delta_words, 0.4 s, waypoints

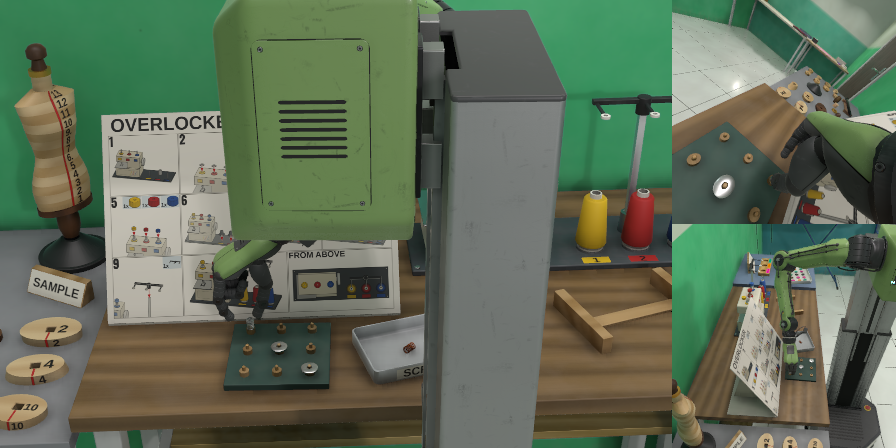R -167 799 1171, 0 100 0, -99 0 -15, 15, tips 15 26 124, 15 68 125, 6 43 74, -10 40 66. Base. Camera 856, -1 48 87, 100 3 0

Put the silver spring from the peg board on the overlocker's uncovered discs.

R right 6 down 14 away 9 cw 5 open 1t500500500i500500500m500500500r500500500 B500500500
